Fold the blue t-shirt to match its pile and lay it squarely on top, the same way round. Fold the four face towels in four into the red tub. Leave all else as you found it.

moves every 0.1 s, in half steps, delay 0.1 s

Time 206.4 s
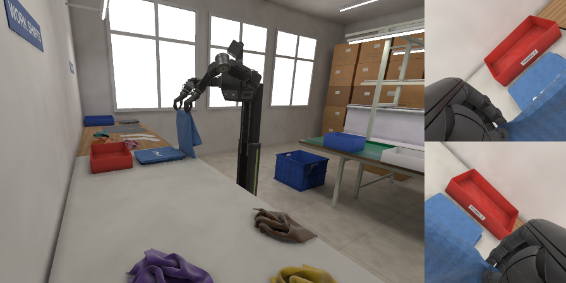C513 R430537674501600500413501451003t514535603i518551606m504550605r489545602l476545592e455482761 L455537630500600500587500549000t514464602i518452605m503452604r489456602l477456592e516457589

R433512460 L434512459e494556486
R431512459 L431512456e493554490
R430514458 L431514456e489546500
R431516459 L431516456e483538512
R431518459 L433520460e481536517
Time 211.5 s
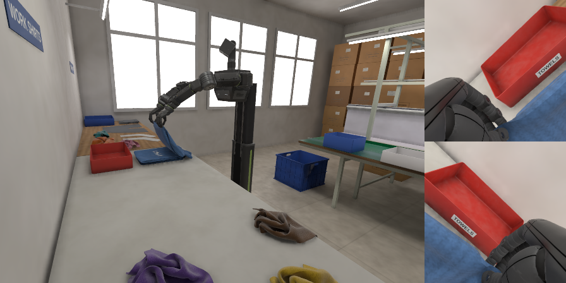C513 R389560651499600500413500451003t514535603i518551606m504550605r489545602l476545592e431493731 L414560608499600500587501549000t514464602i518452605m503452604r489456602l477456592e493482583

R540498519 L541500518 B517500499
R541498518 L541498518 B517500499
R543498519 L543498519 B517499500
R543498519 L543496522 B518499500
R541498520 L543498522 B518499499
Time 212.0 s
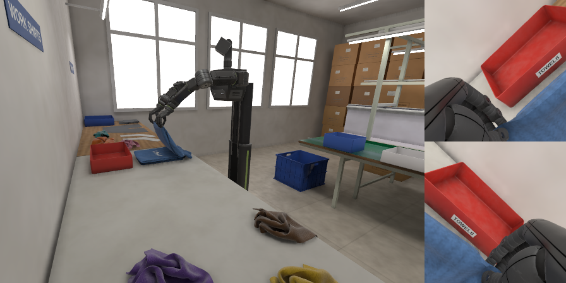C513 R389560651499600500413500451003t514535603i518551606m504550605r489545602l476545592e425492733 L414560607499600500587501549000t514464602i518452605m503452604r489456602l477456592e487480576

R541500520 L541500520 B518500499
R541498520 L543500519 B518500500
R544498520 L544498517e505494491 B518500500
R546496519e506500523 L546498519e504492493 B518499499
R544498520 L544498520e501492496 B518499499
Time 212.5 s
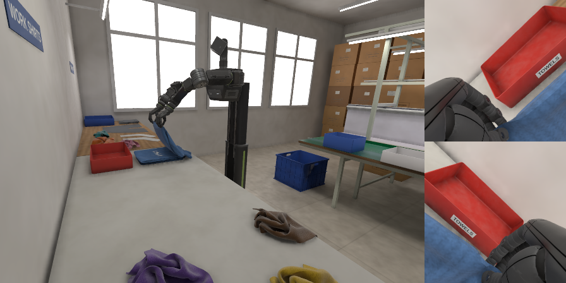C513 R389561651500600500413500451003t514535603i518551606m504550605r489545602l476545592e419493734 L413561607499600500587501549000t514464602i518452605m503452604r489456602l477456592e480480570

R543496522 L543498522 B518499500
R543500522 L543500522 B518500500
R543498519 L543498519 B518500499
R543498519 L544498517 B518499499
R541498518 L543498519 B517499500
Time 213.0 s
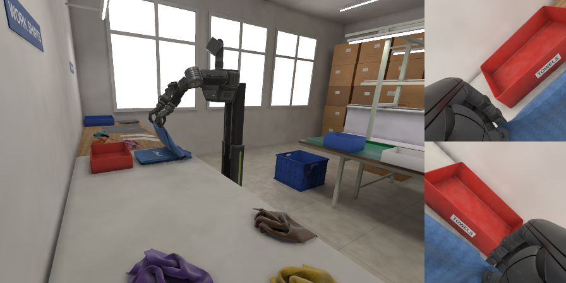C513 R388560651500600500413500451003t514535603i518551606m504550605r489545602l476545592e413494735 L413560607499600500587501549000t514464602i518452605m503452604r489456602l477456592e472479564

R541498520 L541498520 B517499500
R541498520e509496517 L541498520 B517500499
R541498518e507494515 L541500518 B517500499
R537500516 L540500516 B516500500
R539500515 L539500515 B515499500
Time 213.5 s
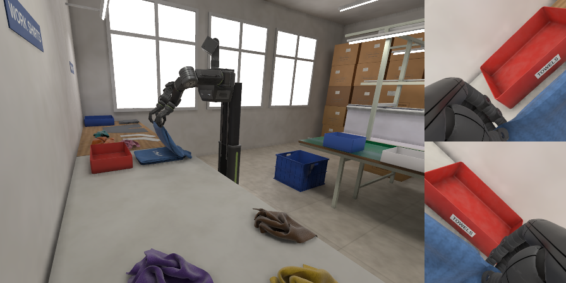C513 R388560651500600500413500452003t514535603i518551606m504550605r489545602l476545592e407493735 L413560607500600500587500548000t514464602i518452605m503452604r489456602l477456592e464479560

R537498516 L537498516 B515499500
R536498518 L536498518e499500501 B514500499
R533498518 L533498518e497500503 B514500499
R533498515 L533498515e497498503 B513500500
R533498512 L531498513e497500503 B513499500
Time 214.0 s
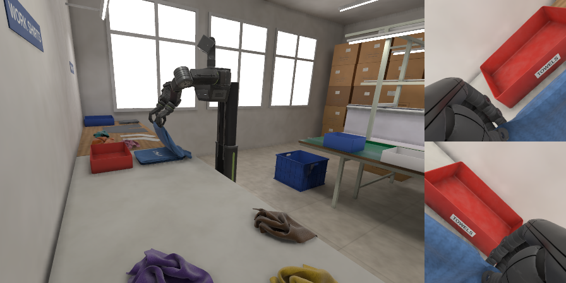C513 R388560651500600500412500452003t514535603i518551606m504550605r489545602l476545592e402494735 L413560608500600500588500548000t514464602i518452605m503452604r489456602l477456592e458480557

R530498512 L530498512 B512499500
R530500512 L529500514 B511500499
R526498514 L527500512500498500500 B510500500
R526498511500498500500 L526498511 B509500500
R524498509 L524498509 B509499500
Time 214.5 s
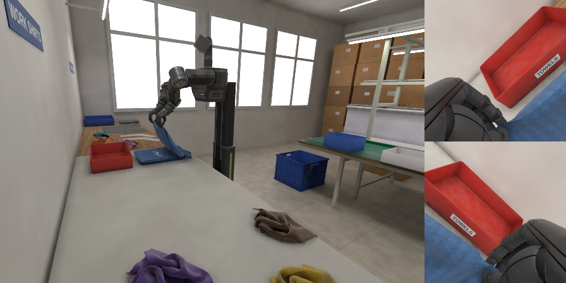C513 R389560651500600500413500452003t514535603i518551606m504550605r489545602l476545592e399494735 L413560608500600500587500549000t514464602i518452605m503452604r489456602l477456592e452481555

R520498508 L521498509e496496504 B508500499
R519498507 L520500508e493488507 B507500500
R516498507 L517500505e493484507 B506500500
R517498505 L516500504e492486511 B506500500
R514498505 L514498505e493486507 B505500500
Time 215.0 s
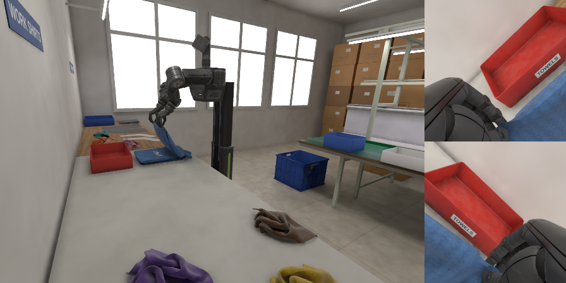C513 R389560651500600500413500451003t514535603i518551606m504550605r489545602l476545592e397494735 L413560608500600500587500549000t514464602i518452605m503452604r489456602l477456592e448479555

R511498503 B503500500
R509498503 L509498503 B502500500
R509498503 L509498503
hold
hold
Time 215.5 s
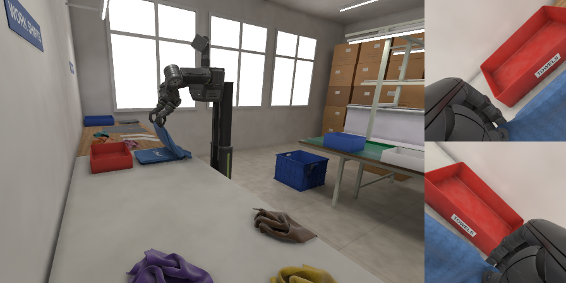C513 R389560651500600500413500451003t514535603i518551606m504550605r489545602l476545592e396494735 L414560608500600500587500549000t514464602i518452605m503452604r489456602l477456592e446478555

hold
hold
R490514490 L490514490
R476530482 L477530484
R466544475 L467544477
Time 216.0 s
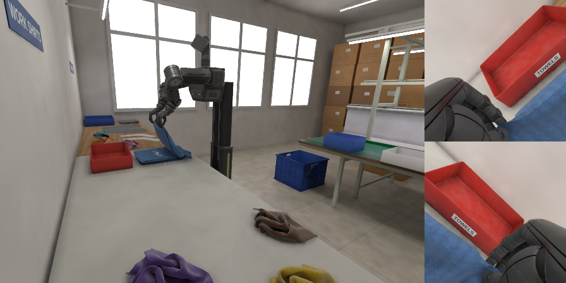C513 R388562650500600500413500451003t514535603i518551606m504550605r489545602l476545592e396495733 L412562607500600500587500549000t514464602i518452605m503452604r489456602l477456592e446480555

R460548473 L463548473
R460548473 L461550471e499522504
R460548473499500501500 L461550471e500524503
R460548473 L460550473500500503500e504540501
R460550473499500504500 L460550473499500504500e513558495
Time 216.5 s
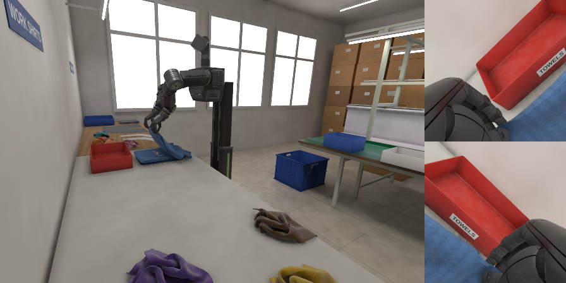C513 R379573645500600500413500451003t514535603i518551606m504550605r489545602l476545592e393500727 L404573602500600500587500549000t514464602i518452605m503452604r489456602l477456592e446485555

R460550473497500506500 L460550473497500506500e518568493
R460550473 L461550471497500506500e520568494
R461550474497500506500 L461552471497500506500e518570501
R461552474496500507500 L461552471497500506500e520568502
R461550474496500507500 L461552474496500507500e521568507
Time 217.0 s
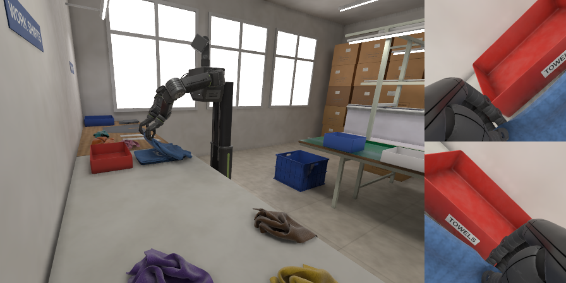C513 R370584639497600498413497451003t514535603i518551606m504550605r489545602l476545592e392505719 L395584596497600498587503549000t514464602i518452605m503452604r489456602l477456592e450499554

R463550475496500507500 L463552475496500507500e520568511
R464550477497500506500 L464550477496500507500e517564517
R464548477496500507500 L464550477497500509500e519562518
R464548480 L466548478
R466546481496500507500 L468546478499500507500
